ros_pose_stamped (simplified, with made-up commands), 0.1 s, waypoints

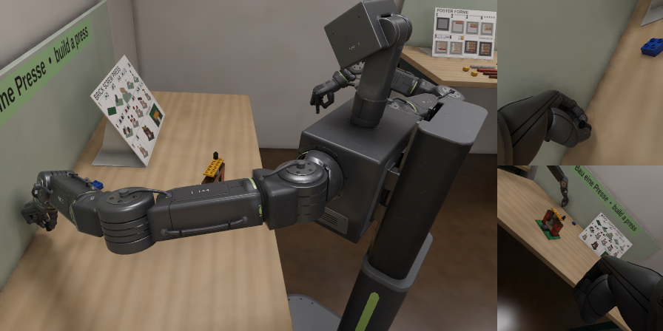R 329 -386 214, 5 4 -100, 75 66 6, 0, tips 18 37 68, 15 40 105, 5 37 62, -8 34 56, -19 32 50. L 647 450 49, 0 1 -100, -98 -22 -1, 9, tips 13 -30 104, 19 -51 105, 5 -51 105, -8 -33 49, -18 -33 44. Base. Camera -146 699 737, 47 -68 -56, -79 -61 8
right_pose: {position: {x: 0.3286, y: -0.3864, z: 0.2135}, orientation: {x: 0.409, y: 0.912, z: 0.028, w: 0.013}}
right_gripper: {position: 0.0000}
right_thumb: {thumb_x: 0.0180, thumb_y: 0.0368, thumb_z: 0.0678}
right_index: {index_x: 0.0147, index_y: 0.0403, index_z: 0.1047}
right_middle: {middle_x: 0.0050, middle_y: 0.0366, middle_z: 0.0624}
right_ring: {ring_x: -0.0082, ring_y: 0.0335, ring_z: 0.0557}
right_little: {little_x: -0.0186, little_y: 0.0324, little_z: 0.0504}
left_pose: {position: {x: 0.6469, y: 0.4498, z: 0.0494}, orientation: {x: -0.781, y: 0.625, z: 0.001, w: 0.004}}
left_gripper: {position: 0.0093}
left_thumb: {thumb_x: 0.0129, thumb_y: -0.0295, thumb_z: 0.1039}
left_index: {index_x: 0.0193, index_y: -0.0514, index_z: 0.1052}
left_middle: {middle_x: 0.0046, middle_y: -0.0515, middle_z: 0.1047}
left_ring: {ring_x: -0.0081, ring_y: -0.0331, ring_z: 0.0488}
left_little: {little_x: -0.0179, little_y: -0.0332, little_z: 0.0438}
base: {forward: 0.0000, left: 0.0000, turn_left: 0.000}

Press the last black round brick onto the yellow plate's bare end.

right_pose: {position: {x: 0.3564, y: -0.2943, z: 0.2143}, orientation: {x: 0.318, y: 0.944, z: 0.085, w: 0.028}}
right_thumb: {thumb_x: 0.0180, thumb_y: 0.0367, thumb_z: 0.0677}
right_index: {index_x: 0.0147, index_y: 0.0402, index_z: 0.1047}
right_middle: {middle_x: 0.0048, middle_y: 0.0360, middle_z: 0.0631}
right_ring: {ring_x: -0.0083, ring_y: 0.0336, ring_z: 0.0559}
right_little: {little_x: -0.0186, little_y: 0.0325, little_z: 0.0503}
left_pose: {position: {x: 0.6132, y: 0.3933, z: 0.0984}, orientation: {x: -0.782, y: 0.623, z: -0.003, w: 0.001}}
left_gripper: {position: 0.0000}
left_thumb: {thumb_x: 0.0137, thumb_y: -0.0366, thumb_z: 0.1018}
left_index: {index_x: 0.0187, index_y: -0.0476, index_z: 0.1042}
left_middle: {middle_x: 0.0054, middle_y: -0.0476, middle_z: 0.1032}
left_ring: {ring_x: -0.0082, ring_y: -0.0332, ring_z: 0.0487}
left_little: {little_x: -0.0179, little_y: -0.0342, little_z: 0.0431}
base: {forward: -0.0005, left: 0.0004, turn_left: 0.000}
